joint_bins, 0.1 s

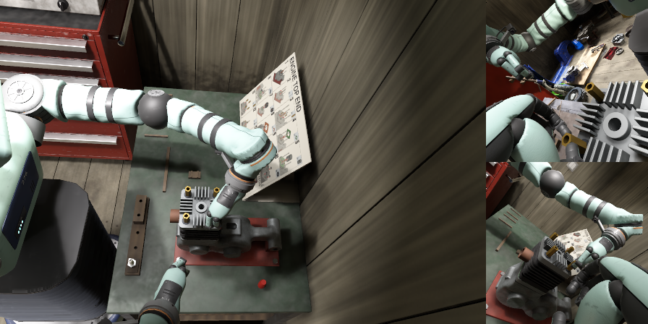R joints 70 80 -28 112 138 -78 5, 475 -186 1081, 8 20 -98, 36 91 21, 14, tips 14 20 91, 14 58 92, 6 36 62. L joints 102 22 -46 47 153 -121 -26, 555 -36 1046, -3 -5 -100, 50 86 -6, 3, tips 15 -27 89, 15 -48 93, 6 -38 53. Torso joints 179. Base. Camera 512 -331 1797, 12 51 -85, 99 -2 13

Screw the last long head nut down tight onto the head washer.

129 128 128 128 128 128 129 44 128 128 128 128 128 128 128 128 128 115 136 144 157 101 148 151 0 129 130 130 127 124 131 128 128 128 128 128 128 128
